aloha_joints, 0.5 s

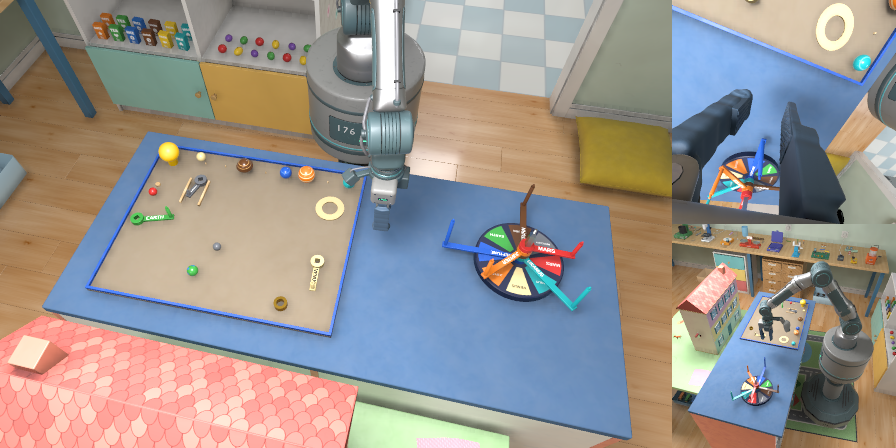R joints -15 30 104 2 52 -81, 523 139 147, -10 1 -99, -99 -7 10, 40. Torso joints 120. Base. Camera 1154 190 1009, -54 -14 -83, -22 97 -1
[-0.259, 0.516, 1.809, 0.043, 0.910, -1.408, 0.44, 0.120, 0.000, 0.000, 0.000]

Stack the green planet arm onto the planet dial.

[-0.014, 0.527, 1.838, 0.004, 0.876, -1.602, 0.44, 0.120, 0.000, 0.000, 0.000]
